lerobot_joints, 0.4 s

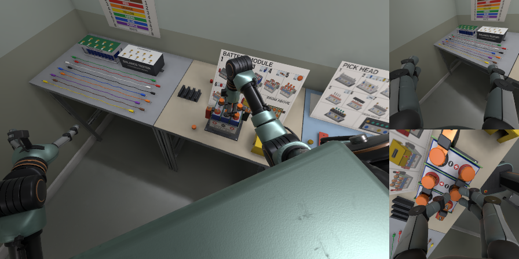R joints 19 20 89 19 -108 -167, 508 -357 164, -1 0 -100, -97 24 1, 14, tips 0 -15 145, 12 16 146, -12 16 146. L joints -13 17 136 0 -55 92, 531 282 348, 93 4 -37, -5 -97 -25, 126, tips 0 75 145, 12 -74 147, -12 -74 147. Torso joints 935. Base. Camera 116 -26 801, 47 -20 -86, -39 -92 0
{"right_j1.pos": 19.3, "right_j2.pos": 19.5, "right_j3.pos": 88.5, "right_j4.pos": 19.4, "right_j5.pos": -108.1, "right_j6.pos": -166.6, "right_grip.pos": 11, "right_thumb_x.pos": 0.0, "right_thumb_y.pos": -15.3, "right_thumb_z.pos": 145.4, "right_index_x.pos": 11.5, "right_index_y.pos": 16.5, "right_index_z.pos": 146.3, "right_middle_x.pos": -11.5, "right_middle_y.pos": 15.6, "right_middle_z.pos": 146.1, "left_j1.pos": -12.8, "left_j2.pos": 17.2, "left_j3.pos": 135.6, "left_j4.pos": 0.2, "left_j5.pos": -54.7, "left_j6.pos": 92.1, "left_grip.pos": 100, "left_thumb_x.pos": 0.0, "left_thumb_y.pos": 75.1, "left_thumb_z.pos": 145.4, "left_index_x.pos": 11.5, "left_index_y.pos": -74.1, "left_index_z.pos": 146.5, "left_middle_x.pos": -11.5, "left_middle_y.pos": -74.1, "left_middle_z.pos": 146.5, "t1.pos": 934.6, "forward.pos": 0.0, "left.pos": 0.0, "turn_left.pos": 0.0}

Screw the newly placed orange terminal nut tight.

{"right_j1.pos": 18.8, "right_j2.pos": 19.6, "right_j3.pos": 89.1, "right_j4.pos": 19.4, "right_j5.pos": -107.9, "right_j6.pos": -121.4, "right_grip.pos": 0, "right_thumb_x.pos": 0.0, "right_thumb_y.pos": -5.8, "right_thumb_z.pos": 141.8, "right_index_x.pos": 11.5, "right_index_y.pos": 9.0, "right_index_z.pos": 143.7, "right_middle_x.pos": -11.5, "right_middle_y.pos": 8.8, "right_middle_z.pos": 143.9, "left_j1.pos": -12.9, "left_j2.pos": 17.3, "left_j3.pos": 135.6, "left_j4.pos": 0.2, "left_j5.pos": -54.6, "left_j6.pos": 92.2, "left_grip.pos": 100, "left_thumb_x.pos": 0.0, "left_thumb_y.pos": 75.2, "left_thumb_z.pos": 145.4, "left_index_x.pos": 11.5, "left_index_y.pos": -74.1, "left_index_z.pos": 146.5, "left_middle_x.pos": -11.5, "left_middle_y.pos": -74.1, "left_middle_z.pos": 146.5, "t1.pos": 934.6, "forward.pos": 0.0, "left.pos": 0.0, "turn_left.pos": 0.0}
